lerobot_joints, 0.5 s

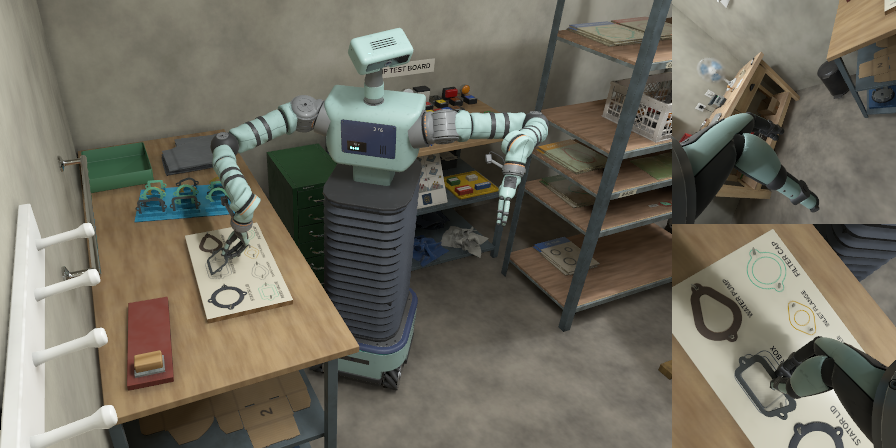R joints 71 59 -68 86 -142 107 55, 552 -336 68, 44 -60 -67, -55 42 -73, 0, tips 14 35 104, 17 45 105, 4 43 105. L joints -50 75 66 131 106 -74 39, 322 459 223, 0 0 -100, -100 0 0, 81, tips 13 10 103, 18 -89 104, 3 -89 105. Torso joints 214. Base. Camera 1857 388 1126, -81 -23 -54, -28 96 1
{"right_j1.pos": 71.4, "right_j2.pos": 59.1, "right_j3.pos": -67.8, "right_j4.pos": 86.3, "right_j5.pos": -142.1, "right_j6.pos": 106.7, "right_j7.pos": 54.6, "right_grip.pos": 0, "right_thumb_x.pos": 13.5, "right_thumb_y.pos": 35.4, "right_thumb_z.pos": 104.4, "right_index_x.pos": 17.1, "right_index_y.pos": 45.4, "right_index_z.pos": 105.4, "right_middle_x.pos": 4.1, "right_middle_y.pos": 43.3, "right_middle_z.pos": 104.9, "left_j1.pos": -49.7, "left_j2.pos": 74.8, "left_j3.pos": 65.7, "left_j4.pos": 130.8, "left_j5.pos": 105.8, "left_j6.pos": -74.3, "left_j7.pos": 39.1, "left_grip.pos": 100, "left_thumb_x.pos": 12.7, "left_thumb_y.pos": 10.3, "left_thumb_z.pos": 103.3, "left_index_x.pos": 17.8, "left_index_y.pos": -89.0, "left_index_z.pos": 104.3, "left_middle_x.pos": 3.4, "left_middle_y.pos": -89.5, "left_middle_z.pos": 105.3, "t1.pos": 214.5, "forward.pos": 0.0, "left.pos": 0.0, "turn_left.pos": 0.0}

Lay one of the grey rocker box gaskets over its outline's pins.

{"right_j1.pos": 66.7, "right_j2.pos": 57.8, "right_j3.pos": -65.4, "right_j4.pos": 86.6, "right_j5.pos": -143.9, "right_j6.pos": 101.7, "right_j7.pos": 61.5, "right_grip.pos": 0, "right_thumb_x.pos": 13.9, "right_thumb_y.pos": 47.6, "right_thumb_z.pos": 99.1, "right_index_x.pos": 16.7, "right_index_y.pos": 37.3, "right_index_z.pos": 102.1, "right_middle_x.pos": 3.7, "right_middle_y.pos": 38.0, "right_middle_z.pos": 101.7, "left_j1.pos": -49.7, "left_j2.pos": 74.9, "left_j3.pos": 65.7, "left_j4.pos": 130.8, "left_j5.pos": 105.8, "left_j6.pos": -74.3, "left_j7.pos": 39.2, "left_grip.pos": 100, "left_thumb_x.pos": 12.7, "left_thumb_y.pos": 10.3, "left_thumb_z.pos": 103.3, "left_index_x.pos": 17.8, "left_index_y.pos": -89.0, "left_index_z.pos": 104.3, "left_middle_x.pos": 3.4, "left_middle_y.pos": -89.5, "left_middle_z.pos": 105.3, "t1.pos": 214.5, "forward.pos": -0.1, "left.pos": -0.1, "turn_left.pos": 0.0}
